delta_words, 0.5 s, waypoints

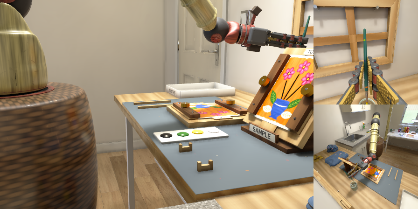R 465 17 993, 99 17 0, 0 0 -100, 8. Base. Camera 270, 0 21 98, 100 1 0

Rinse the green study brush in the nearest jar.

R right 7 down 35 near 1 tipaway 0 close 8 B500500500
